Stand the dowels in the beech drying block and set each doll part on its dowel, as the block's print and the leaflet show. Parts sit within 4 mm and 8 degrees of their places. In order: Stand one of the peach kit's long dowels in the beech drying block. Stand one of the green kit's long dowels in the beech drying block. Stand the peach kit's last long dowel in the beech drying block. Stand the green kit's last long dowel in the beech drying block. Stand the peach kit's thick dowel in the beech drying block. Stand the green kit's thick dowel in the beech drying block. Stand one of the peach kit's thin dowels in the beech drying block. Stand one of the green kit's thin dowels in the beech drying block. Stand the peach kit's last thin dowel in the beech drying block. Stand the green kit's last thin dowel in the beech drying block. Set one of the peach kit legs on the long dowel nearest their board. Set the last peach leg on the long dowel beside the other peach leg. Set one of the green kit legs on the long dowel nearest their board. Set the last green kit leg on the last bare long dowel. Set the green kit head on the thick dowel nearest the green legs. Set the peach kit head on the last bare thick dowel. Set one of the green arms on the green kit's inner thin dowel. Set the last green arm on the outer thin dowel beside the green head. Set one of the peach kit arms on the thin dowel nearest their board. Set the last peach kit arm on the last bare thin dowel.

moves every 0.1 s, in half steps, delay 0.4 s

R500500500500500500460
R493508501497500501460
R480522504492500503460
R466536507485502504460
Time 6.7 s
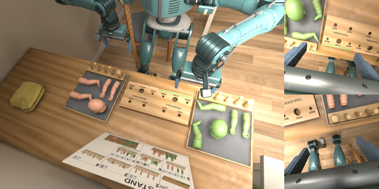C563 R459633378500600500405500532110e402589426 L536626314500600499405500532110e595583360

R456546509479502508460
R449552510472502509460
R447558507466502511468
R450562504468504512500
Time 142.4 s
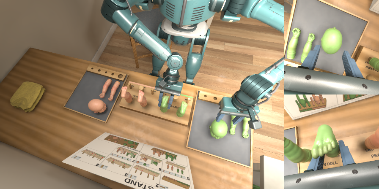C563 R510662311480579443405500533033e467584381 L572654290496598480402500519052e635599345

hold
hold
hold
R503484512 L501498498501506498538
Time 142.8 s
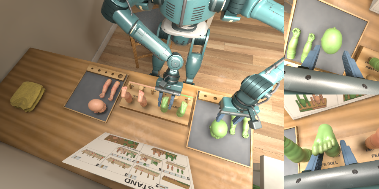C563 R510662311480579443405500533044e467584381 L572654290496598480402500519052e635599345

R508464526 L501494498502514496500
R512448536 L499490497502520495500
R511440544 L499490497502526495500
R486444551 L500490496503532493500
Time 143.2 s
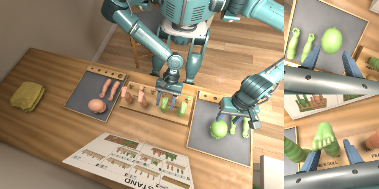C563 R510662311480579443405500533054e467584381 L572654290496598480402500519052e635599345

R456454553 L500490496504534491500
R428474547 L498490495504536491500
R414490540 L498490495503538493500
R408500533e428494557 L498492495503536493500e488490497
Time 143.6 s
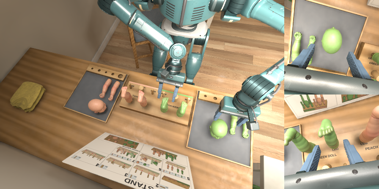C563 R512652319480579442405500532054e465576385 L572652290497598482406503533080e634599345

R410504530e432498559 L500492496504536491500
R416506526e437506557 L500492496505536494500
R428506524e448510551 L499494497505536494500
R444502521e461506544 L502494496505536494500
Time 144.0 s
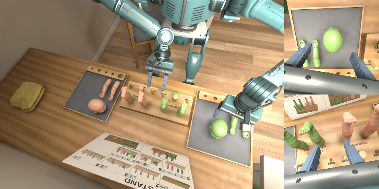C563 R499645329480579442405500532054e451571395 L572650289498599486418507557090e631598344

R460498515 L500494496505538494500
R477500507 L500496496506538496500
L499496497506536496500
L499496497506536496500
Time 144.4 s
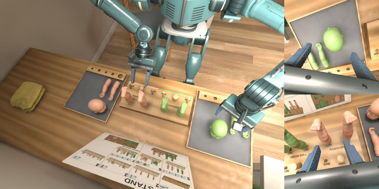C563 R481646335480579442405500532054e437572408 L572648288501599489438509578090e629596343

L500496496506536496500
L499496497506538496500
L499496497505538498500
L499496497505536498500
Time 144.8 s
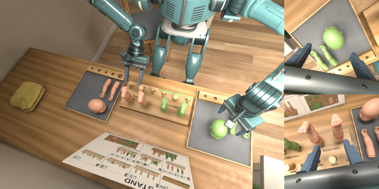C563 R475646337480579442405500532054e433572412 L572647287502600493462507592090e626596342

L500496496507536499500
L499496497507538499500e485494495
L499498497507538499500
L500498496505536498500
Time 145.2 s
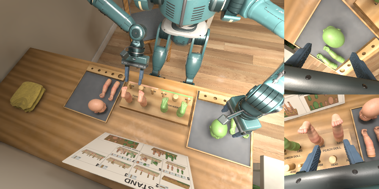C563 R476646337480579443405500533054e434572412 L571646287503600497490503599090e624597341

L499500497506536501500
L499498497506538501500
L501498498506538501500
L499500497506536501500
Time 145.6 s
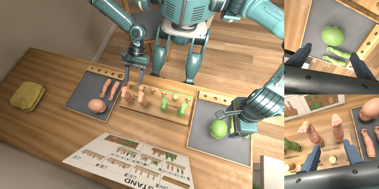C563 R476646337480579443405500533054e434572412 L571646286504600501518498598090e621596340

L499500497507536503500
L499500497507538503500
L499502497505538502500
L499502497505536502500e486496496
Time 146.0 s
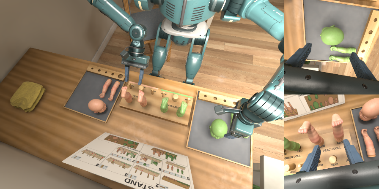C563 R476646337480579443405500533054e434572412 L571645285505600504542494591090e618597339

L499502497507536503500
L501502498507538503500
L501506498506538505500
L499506497506536505500
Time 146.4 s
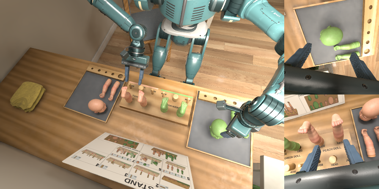C563 R476646337480579443405500533054e434572412 L571645285505600508568491573090e616598339

L499504497506536505500
L498506499506536505500
L500508500506536507500
L498510499506538507500
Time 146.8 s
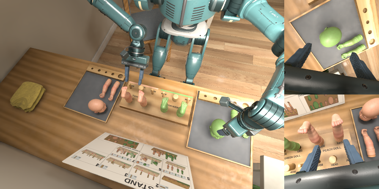C563 R476646337480579443405500533054e434572412 L571646284505599512586490550090e613598338

L501512498506536507500
L500514500506536507500
L500516500506536507500
L498518499506532507500e491504500
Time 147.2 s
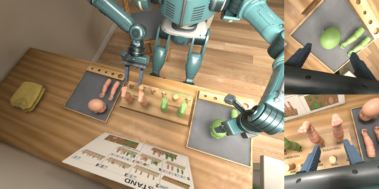C563 R476646337480579443405500533054e434572412 L571648284504599516597492524090e611599337

L500516500504524506500
L500514500503518503500
L500512500503512503500
L500506500501506503500
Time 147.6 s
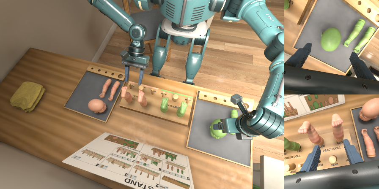C563 R476646337480579443405500533054e434572412 L571650284504598518600496500090e609602337

hold
hold
hold
L500516504
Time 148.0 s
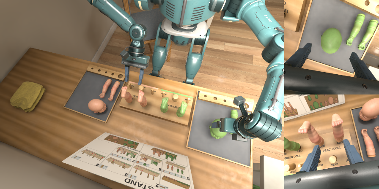C563 R476646337480579443405500533054e434572412 L571654284504598521598500482090e607603337

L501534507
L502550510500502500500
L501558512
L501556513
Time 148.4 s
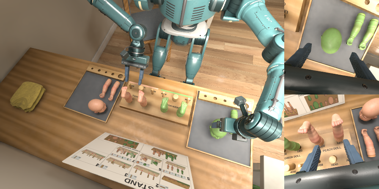C563 R476646337480579443405500533054e434572412 L571654284503598521598501481090e608603337

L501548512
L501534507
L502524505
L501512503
